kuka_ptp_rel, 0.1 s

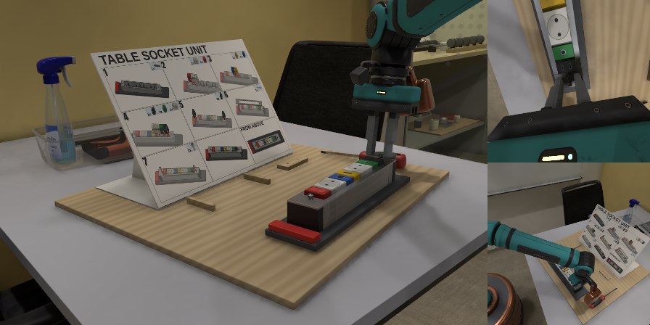R joints 11 15 94 7 76 45, 764 -111 84, -8 14 -99, 85 53 0, 22. Camera 61 414 335, 90 -32 -30, -35 -94 -3

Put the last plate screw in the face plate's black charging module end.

PTP_REL {A1 0.81, A2 1.18, A3 -1.23, A4 2.27, A5 3.11, A6 -1.02}
GRIP(23.2)
